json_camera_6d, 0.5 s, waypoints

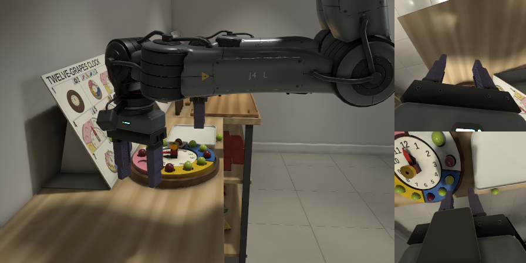R 6 -28 999, 0 95 33, 7 -32 94, 35. L -106 80 623, 0 94 33, -88 -15 45, 59. Base. Camera 403, 0 -94 -33
{"right": {"position": [0.006, -0.028, 0.999], "rotation": [-0.998, -0.024, 0.066, 0.070, -0.325, 0.943], "gripper": 0.035}, "left": {"position": [-0.106, 0.080, 0.623], "rotation": [-0.474, 0.291, -0.831, -0.881, -0.154, 0.448], "gripper": 0.059}, "base": [0.000, 0.000, 0.000]}

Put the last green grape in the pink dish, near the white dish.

{"right": {"position": [0.074, -0.039, 1.098], "rotation": [-0.997, -0.022, 0.067, 0.071, -0.329, 0.942], "gripper": 0.035}, "left": {"position": [-0.107, 0.080, 0.623], "rotation": [-0.474, 0.290, -0.831, -0.881, -0.155, 0.448], "gripper": 0.059}, "base": [0.000, 0.000, 0.000]}
